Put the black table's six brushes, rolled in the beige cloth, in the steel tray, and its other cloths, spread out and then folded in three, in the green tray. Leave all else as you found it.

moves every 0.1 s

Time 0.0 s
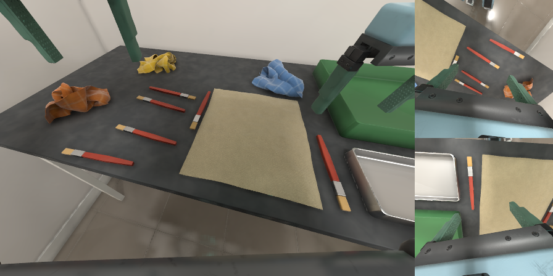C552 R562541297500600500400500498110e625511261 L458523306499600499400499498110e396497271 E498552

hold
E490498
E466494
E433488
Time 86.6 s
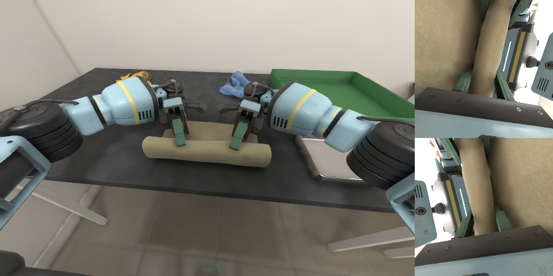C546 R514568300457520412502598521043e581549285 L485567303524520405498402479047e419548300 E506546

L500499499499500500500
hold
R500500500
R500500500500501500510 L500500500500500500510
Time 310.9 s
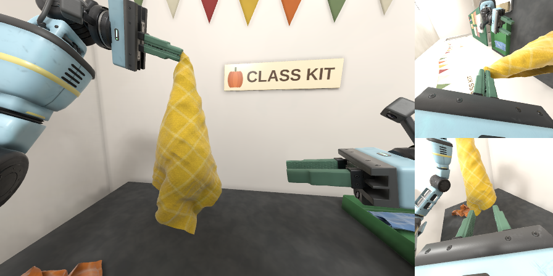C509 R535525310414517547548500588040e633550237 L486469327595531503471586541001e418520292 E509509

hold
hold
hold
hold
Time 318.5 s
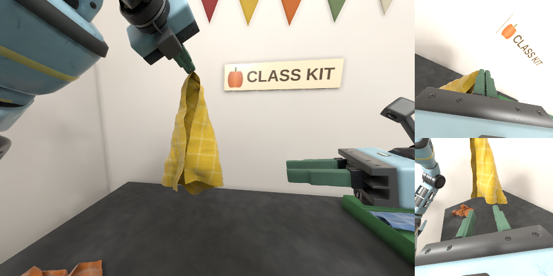C509 R535525310414517547548500588040e633550237 L489472341532531590587453485001e419511287 E509509

L500500503498489486500
L500501504498489486500
L501501504497489487500
L501501504497489487500
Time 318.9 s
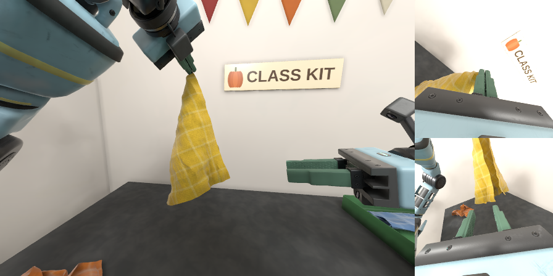C509 R535525310414517547548500588040e633550237 L489472342523528593576436501001e422511288 E509509

L501501504497488486500
L500502504497488486500
L500501503498489487500
L500501504498489487500
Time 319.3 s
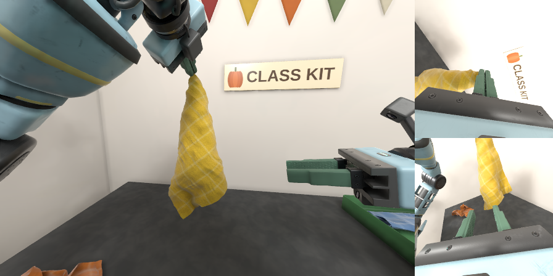C509 R535525310414517547548500588040e633550237 L489472344512528595560421516001e427510288 E509509

L500501504497489487500
L501501503497490488500
L500501503498490488500e509495497
Re500497499 L500501503498490488500
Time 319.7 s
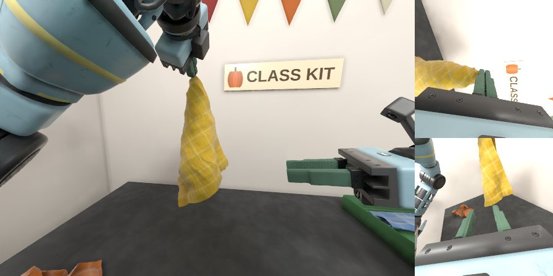C509 R535525310414517547548500588040e633550237 L489473346502530595540413527001e432509288 E509509

L500501502498491489500
L501501502498492490500
L501502503498492490500
L501502502498492491500
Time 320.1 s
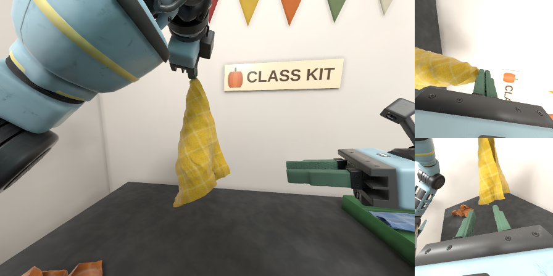C509 R535525310414517547548500588040e633550237 L490474347495534594522409534001e436508287 E509509

L500501502498493492500
L500501502499494493500
L500501501499495493500
L500501501499496495500
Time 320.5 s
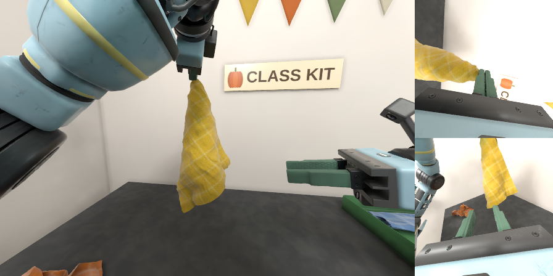C509 R535525310414517547548500588040e633550237 L490474348491536593509408537001e440508287 E509509

L501500501499496496500
L501501501500497497500
L500501501500499498500
hold
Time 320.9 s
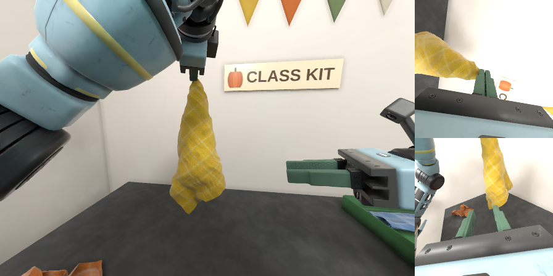C509 R535525310414517547548500588040e633550237 L490474348489537592504408538001e441507286 E509509

hold
hold
hold
hold
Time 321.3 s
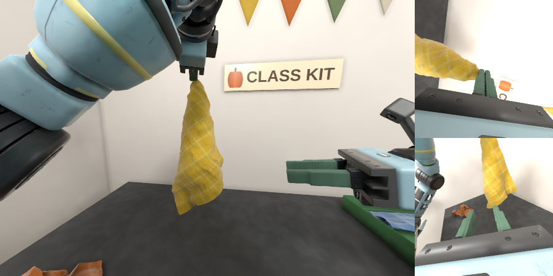C509 R535525310414517547548500588040e633550237 L490474348489537592505408538001e441507286 E509509

hold
hold
hold
hold
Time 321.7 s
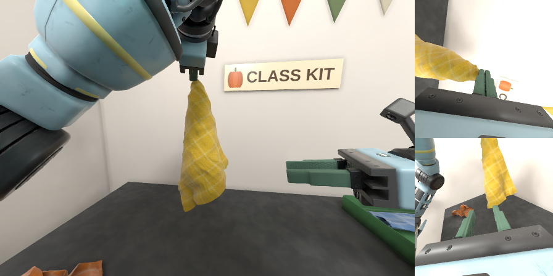C509 R535525310414517547548500588040e633550237 L490474348489537592505408538001e441507286 E509509

hold
hold
hold
hold
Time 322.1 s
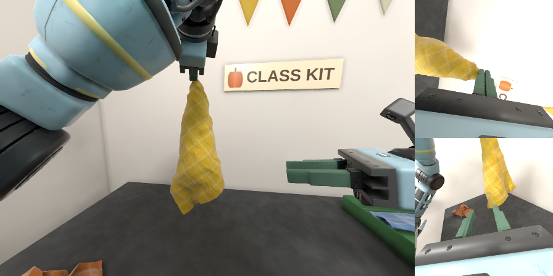C509 R535525310414517547548500588040e633550237 L490474348489537592505408538001e441507286 E509509

hold
hold
hold
hold
